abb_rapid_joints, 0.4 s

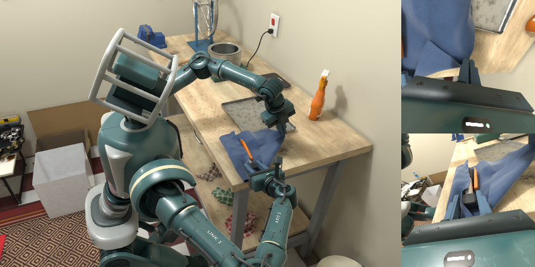R joints 74 70 -83 116 -26 43 -81, 393 -108 905, 1 97 -26, 100 -1 0, 37. L joints 117 4 -103 72 -81 79 -23, 551 -35 966, 37 0 -93, 93 0 37, 2. Torso joints 245. Base. Camera -39 -773 1647, 27 75 -61, 94 -34 -1
T_ROB_R: MoveAbsJ [73.6,69.6,-82.7,116.3,-25.5,43.4,-81.1], vmax, fine, tool0;
T_ROB_R: g_MoveTo 36.5;
T_ROB_L: MoveAbsJ [117.1,3.6,-103.5,71.7,-80.5,79.1,-23.3], vmax, fine, tool0;
T_ROB_L: g_MoveTo 1.7;
Set_torso [244.9];
Set_base [0.0,0.0,0.0];

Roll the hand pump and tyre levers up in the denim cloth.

T_ROB_R: MoveAbsJ [73.7,69.5,-82.8,116.2,-25.6,43.5,-81.0], vmax, fine, tool0;
T_ROB_L: MoveAbsJ [116.9,3.4,-103.5,70.8,-80.5,79.1,-23.9], vmax, fine, tool0;
T_ROB_L: g_MoveTo 2.8;
Set_base [0.2,0.0,0.0];
